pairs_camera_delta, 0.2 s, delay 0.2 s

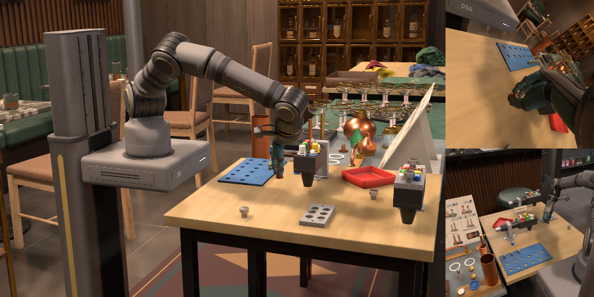R 143 56 1395, 3 97 25, -5 -25 97, 11, tips 13 29 105, 20 52 106, 5 53 106. Base. Camera 488, -3 -97 -25

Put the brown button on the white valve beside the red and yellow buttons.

position x=+20 y=-51 z=+10 rotation rx=+1.3 ry=+28.5 rz=+7.6 grip=-11 thumb thumb_x=+1 thumb_y=+6 thumb_z=-2 index index_x=-1 index_y=-3 index_z=-1 middle middle_x=+0 middle_y=-2 middle_z=-1
